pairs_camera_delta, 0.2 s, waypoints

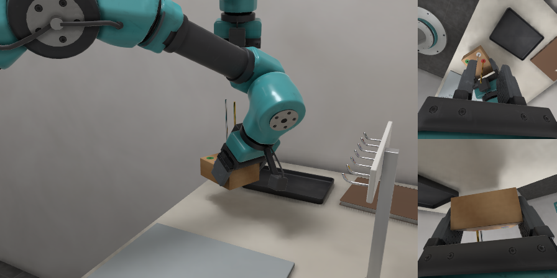R 57 64 807, -32 66 68, -81 19 -56, 80. L 62 -151 846, 2 90 44, 99 3 -11, 34. Camera 392, -1 -95 -31

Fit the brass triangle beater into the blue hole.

R: position x=+0 y=-6 z=+2 rotation rx=+0.0 ry=+8.6 rz=+2.9 grip=-18 | L: position x=+5 y=+0 z=-5 rotation rx=-0.1 ry=+0.6 rz=+0.2
